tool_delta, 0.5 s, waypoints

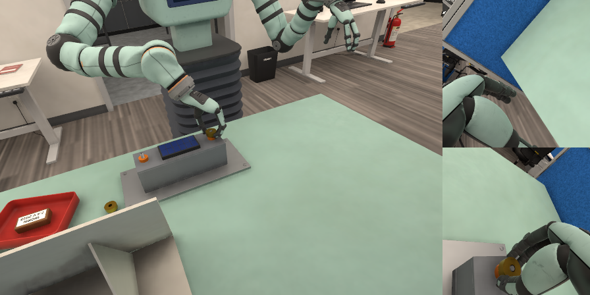R -57 345 530, 0 100 0, 94 0 -35, 20, tips 13 22 104, 18 56 105, 3 55 105. L 336 239 799, 0 100 0, -40 0 92, 81, tips 13 10 103, 18 -89 104, 3 -90 105. Base. Camera 1293, -5 60 80, 100 9 0

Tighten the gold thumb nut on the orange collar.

R501502500501501579485t502514497i500491498m500495498 L501501500500500500500 B500500500
